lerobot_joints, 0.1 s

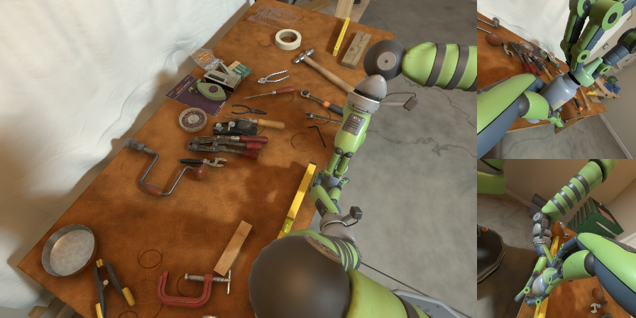R joints -19 80 46 47 -25 75 -81, 585 256 233, 0 0 -100, -65 76 0, 34, tips 17 15 147, 23 65 144, 6 62 144. L joints 41 51 15 131 144 59 -131, 590 215 122, 49 -79 -36, -83 -56 9, 11, tips 11 -31 148, 22 -60 140, 6 -55 140. Torso joints 518. Camera 285 574 862, 52 -12 -85, -27 -96 -3
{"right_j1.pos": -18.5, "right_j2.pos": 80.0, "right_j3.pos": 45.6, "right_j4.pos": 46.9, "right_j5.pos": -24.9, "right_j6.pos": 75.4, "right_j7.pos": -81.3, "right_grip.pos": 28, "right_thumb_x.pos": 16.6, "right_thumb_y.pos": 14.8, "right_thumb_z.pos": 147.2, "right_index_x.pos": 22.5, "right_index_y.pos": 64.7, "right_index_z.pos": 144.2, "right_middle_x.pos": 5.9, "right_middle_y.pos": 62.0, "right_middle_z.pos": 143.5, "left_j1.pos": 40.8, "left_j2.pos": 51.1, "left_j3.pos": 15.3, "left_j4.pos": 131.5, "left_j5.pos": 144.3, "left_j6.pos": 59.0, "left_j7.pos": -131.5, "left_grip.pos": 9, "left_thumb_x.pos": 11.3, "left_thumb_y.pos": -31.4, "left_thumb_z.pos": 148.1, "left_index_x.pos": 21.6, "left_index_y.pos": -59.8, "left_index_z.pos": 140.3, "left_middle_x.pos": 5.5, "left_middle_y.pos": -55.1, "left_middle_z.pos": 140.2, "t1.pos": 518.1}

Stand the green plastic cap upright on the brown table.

{"right_j1.pos": -18.6, "right_j2.pos": 80.0, "right_j3.pos": 45.6, "right_j4.pos": 46.9, "right_j5.pos": -24.9, "right_j6.pos": 75.4, "right_j7.pos": -81.1, "right_grip.pos": 15, "right_thumb_x.pos": 18.2, "right_thumb_y.pos": 31.2, "right_thumb_z.pos": 147.9, "right_index_x.pos": 20.9, "right_index_y.pos": 51.3, "right_index_z.pos": 140.0, "right_middle_x.pos": 5.9, "right_middle_y.pos": 57.9, "right_middle_z.pos": 142.2, "left_j1.pos": 40.8, "left_j2.pos": 51.0, "left_j3.pos": 15.3, "left_j4.pos": 131.5, "left_j5.pos": 144.3, "left_j6.pos": 58.9, "left_j7.pos": -131.5, "left_grip.pos": 0, "left_thumb_x.pos": 17.0, "left_thumb_y.pos": -65.1, "left_thumb_z.pos": 141.1, "left_index_x.pos": 19.3, "left_index_y.pos": -37.4, "left_index_z.pos": 133.3, "left_middle_x.pos": 5.3, "left_middle_y.pos": -49.1, "left_middle_z.pos": 137.9, "t1.pos": 518.1}
